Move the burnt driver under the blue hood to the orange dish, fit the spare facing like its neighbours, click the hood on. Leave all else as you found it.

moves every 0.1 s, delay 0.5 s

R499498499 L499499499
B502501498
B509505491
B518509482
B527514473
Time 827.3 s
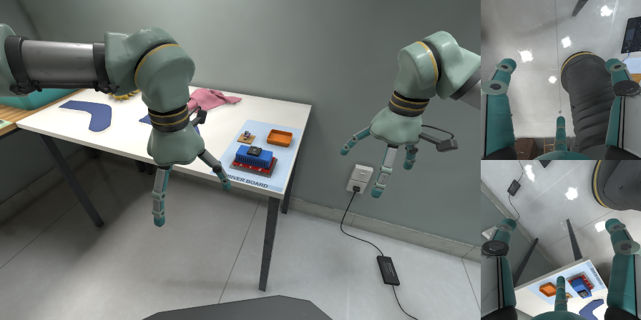C540 R579593352500600500401500487142t500418647i571541647m429541647e622552299 L472588330500600500599500513142t500582647i571459647m429459647e409521299

B535518466
B543522459
B549524453
B553526449
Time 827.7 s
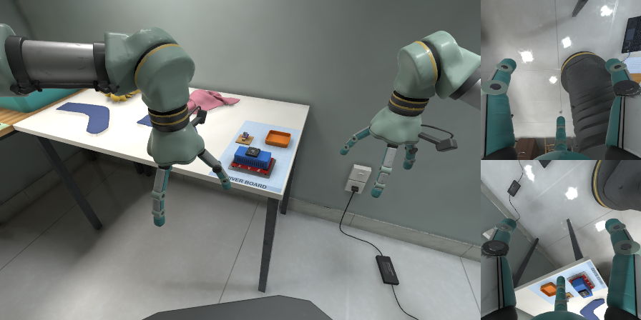C540 R578593352500600500401500487142t500418647i571541647m429541647e621552300 L472587331500600500599500513142t500582647i571459647m429459647e409521299

B556527446
B557527445
B557527445
B555526447
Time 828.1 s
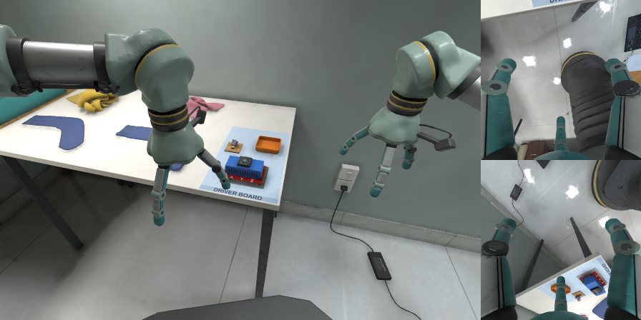C540 R578593352500600500401500487142t500418647i571541647m429541647e621552300 L472588331500600500599500513142t500582647i571459647m429459647e410522296

B551525450
B545522455
B539519462
B532516469
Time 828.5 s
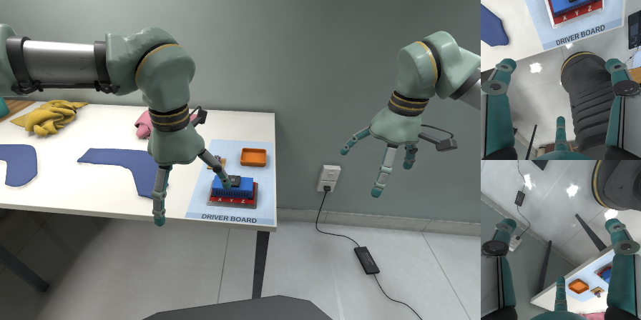C540 R579593352500600500401500487142t500418647i571541647m429541647e622552299 L473588331500600500599500513142t500582647i571459647m429459647e410521295

B523512477
B514507486
R500498497
hold
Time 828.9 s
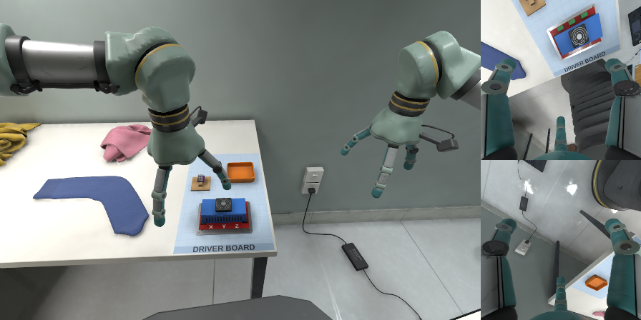C540 R579593351500600500401500487142t500418647i571541647m429541647e623552298 L473588330500600500599500513142t500582647i571459647m429459647e410521296

hold
hold
hold
hold
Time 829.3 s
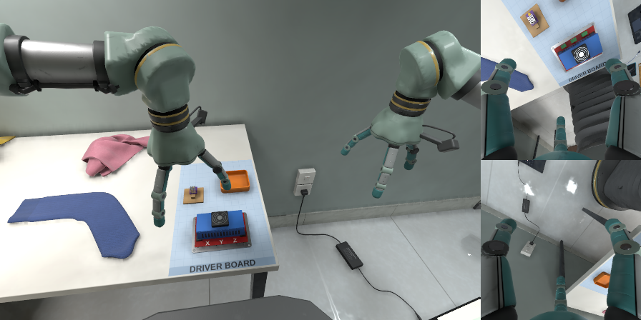C540 R579593351500600500401500487142t500418647i571541647m429541647e622552297 L473588330500600500599500513142t500582647i571459647m429459647e410521298

L499499499
hold
hold
hold
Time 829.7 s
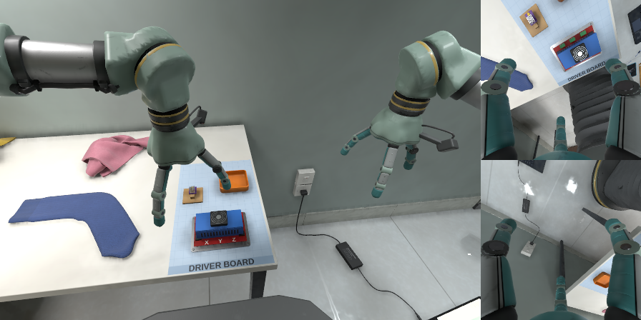C540 R579593352500600500401500487142t500418647i571541647m429541647e621552299 L472588330500600500599500513142t500582647i571459647m429459647e409521300

hold
L501501500500507500500t500498500i498501500m502501500
L504503501500515500500t500490500i491505500m509505500
L508506502500526500500t500488500i490506500m510506500
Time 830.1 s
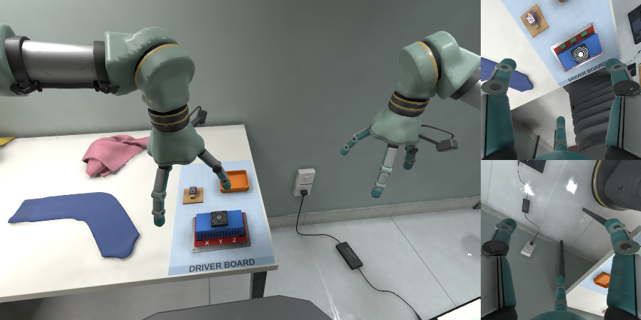C540 R579593352500600500401500487142t500418647i571541647m429541647e622552299 L472588330500600500599500513142t500582647i571459647m429459647e409521299

L510509503500535500500t500489500i490506500m510506500
L512511504500543500500t500492500i491505500m509505500
L512512504500547500500t500494500i490506500m510506500
L512513504500549499500t500495500i490506500m510506500
L512513504500550499500t500495500i496502500m503502500
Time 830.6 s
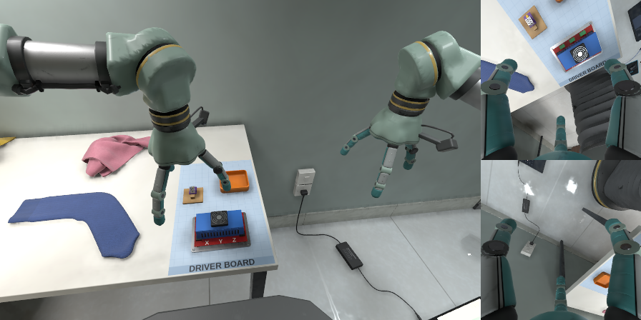C540 R579593352500600500401500487142t500418647i571541647m429541647e622552299 L473588331500600500600500507141t500579647i568461647m432461647e410521300

L511513504500551499500t500494500i496502500m504502500
L511513504501551500500t500497500i499500500m501500500
L510513503501551500500t500495500i487508499m513508499
L510515503501549500500t500500499i499501500m501501500
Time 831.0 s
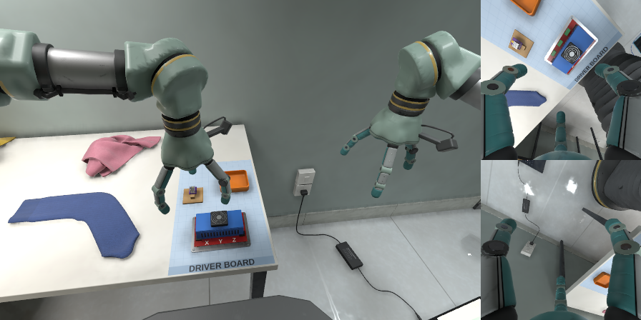C540 R579593352500600500401500487142t500418647i571541647m429541647e621552299 L477592332499600500593500463113t500566647i555468647m445468647e414523302

L512525504500537500500t500495500i495503500m505503500
L514535505500523500500t500498500i505497500m495497500
L512538505
L508533502
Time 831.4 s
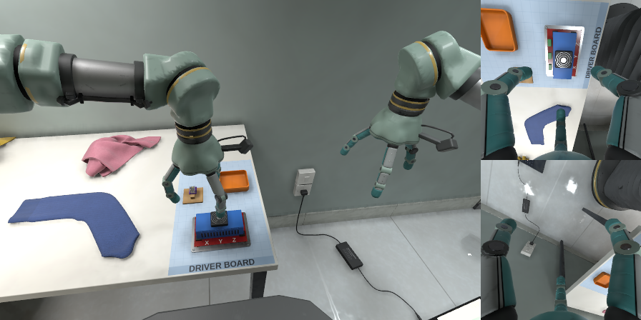C540 R579593352500600500401500487142t500418647i571541647m429541647e621552299 L481597334500600500558500418100t500560647i550471647m450471647e418525305

L503521500
hold
hold
hold
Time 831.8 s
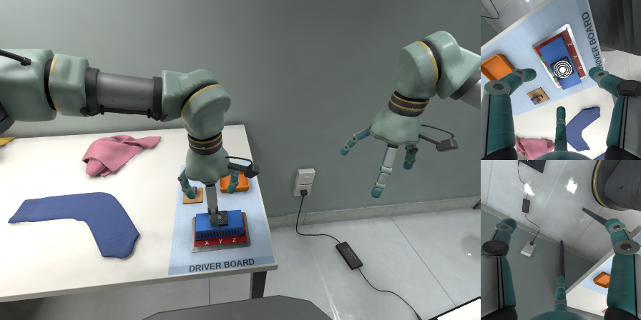C540 R579593352500600500401500487142t500418647i571541647m429541647e621552299 L485604336499600500515500401091t500556647i545474647m455474647e423529308

hold
hold
hold
L498497499
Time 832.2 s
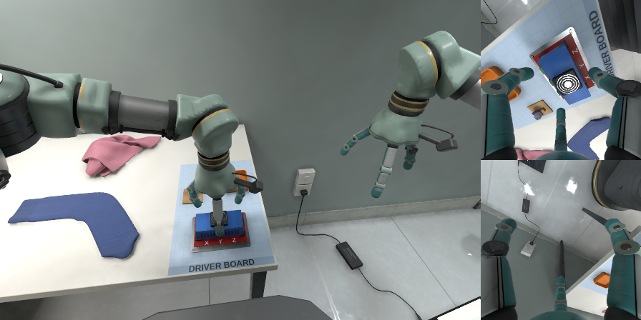C540 R579593352500600500401500487142t500418647i571541647m429541647e621552299 L487613336500600500512500401096t500556647i548472647m452472647e425535310

hold
hold
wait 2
Rt500508500i493496500m507496500 L500503498t500491500i493504500m507504500
Rt500512500i490494500m510494500 L500507498t500488500i490506500m510506500
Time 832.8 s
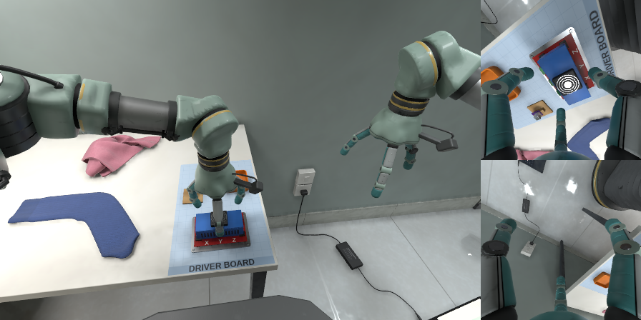C540 R579593352500600500401500487142t500418647i571541647m429541647e621552299 L487613336500600500512500401096t500556647i548472647m452472647e425535310

Rt500511500i490494500m510494500 L501512498500501499500t500488500i490506500m510506500
Rt500509499i491495499m509495499 L501513499t500489500i490506500m510506500
Rt500506500i491495500m509495500 L501513499t500488500i490506500m511506500
Rt500505500i491495500m509495500 L500510499t500501500i489506500m511506500
Rt500505500i490494500m510494500 L499507500i490506500m500500499
Rt500507500i490494500m510494500 Lt500486496i488509496m512508496
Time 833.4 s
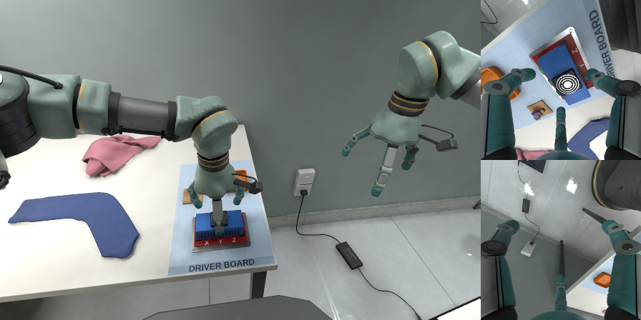C540 R579593352500600500401500487133t500425647i565537647m435537647e621552299 L487614336500600500512500401084t500549647i543475647m456475647e425535310

Rt500508500i490494500m510494500 Lt500471491i478516489m523516489
Rt500508500i490494500m510494500 L499500498t500463486i467521479m535521480
Rt500508500i490494500m510494500 Lm530520483
Rt500508500i490494500m510494500 Lt500462486i475523483m524522485
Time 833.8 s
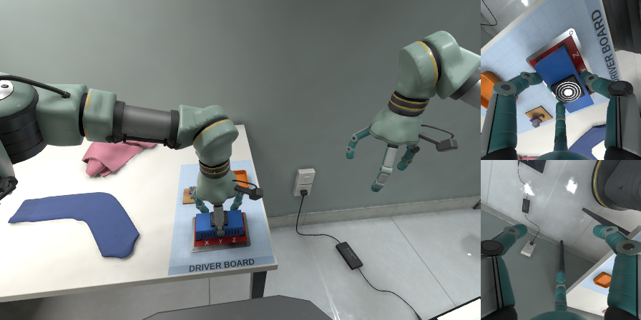C540 R579593352500600500401500487110t500435647i554531647m446531647e621552299 L488618336501600500511500401064t500542647i533480647m467480647e425538311

Rt500509500i489494500m511494500 L499496499t500464487i484523488m515523489
R498498498500499500500t500511500i489494500m511494500 L499494499i486524489
R490499497500495500500t500512500i489494500m511494500 L499492499
R478500494500490500500t500512500i489494500m511494500 L499491499i487525487m514524487
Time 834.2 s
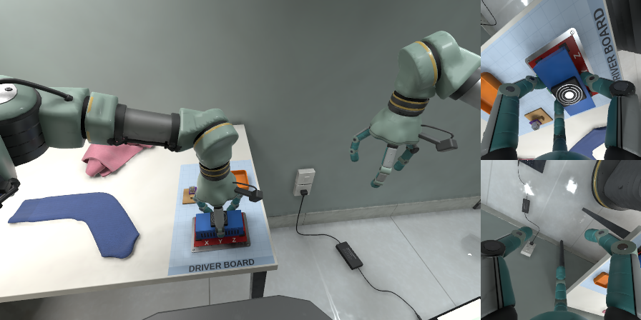C540 R579593352500600500401500487087t500443647i542524647m458524647e621552299 L487620336500600500511500401049t500542646i521482644m479482644e425539311

R463502491500483500500t500512500i495497500m505497500 L499492499
R450504489500476500500t500513500i495497500m505497500 L499492499t500463486i488525488m513524488
R438505488500470500500t500513500 L498485499m512524489
R431505486500466500500t500503499i493496498m507496498 L494478498i489525489m511525489
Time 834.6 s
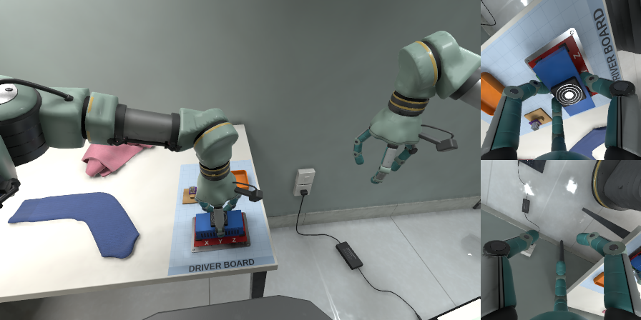C540 R579593352500600500401500486061t500454647i530517647m470517647e621552299 L487619336500600499512499401043t500541646i515482643m484482643e425539311

R427505484500465500500t500511495i482490491m518490491 L478475496500497500500
R426506483500464500500t500504499i496497498m504497498 L459478494500495500500i480520485m521520485
R425507483500462500500t500511497i492495496m508495496 L440484492500491500500
R425507484500460501500t500497503i510505505m490505505 L429491491500488500500
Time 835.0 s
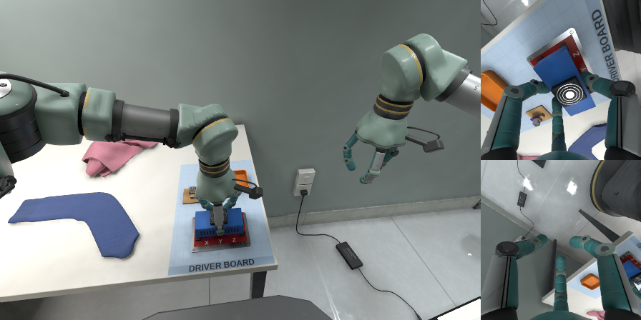C540 R569594350500600500404500471037t500469647i521512647m479512647e618553303 L487617336500600500511500401043t500542646i515483642m484483642e425537310

R427508484500457501500t500497502i508505504m492505504 L424496490500487500500
R431508485500455501500 L422499490499487500500i487521488m512521489
R437509486500454500500 L423499490499488500500
R443509488501455500500 L424499490499488500500
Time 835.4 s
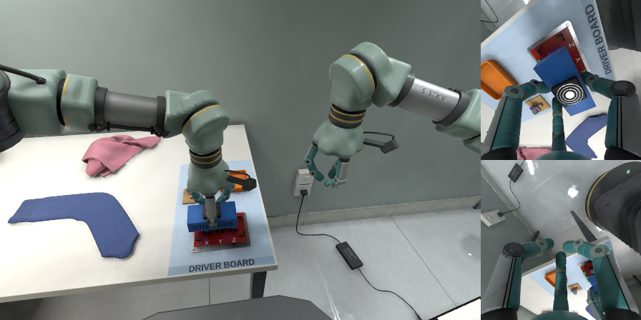C540 R546596345500600500423500436011t500481644i509505642m491505642e605553313 L482610336500600500514500401043t500542646i515483642m484483642e419532307

R444511488500463501500 L430499491500489500500
R443514488500474501500 L437499492500490501500i488522488m511522489
R445519488500486501500 L451499493500492501500
R452523489e453520507 L464499495500494501500
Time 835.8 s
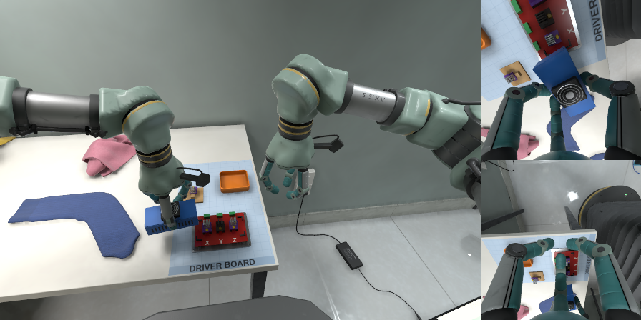C540 R522599340500600500462500407024t500479646i517510646m483510646e589553322 L458608333501600500527500404039t500542646i511482641m490482641e399531298

R466524492e466522504 L479498497i489523488m511523489e491502490
R480522494e479521501
R491514497 Le500500501
hold
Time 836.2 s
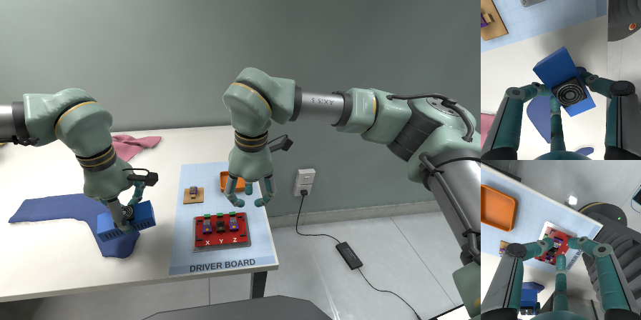C540 R503603336500600500506500400026t500479647i518511647m482511647e572552328 L434608330501600500540500408039t500542646i511482641m490483641e383532284

Li490523489m509523489
R501499499
L501498499
hold
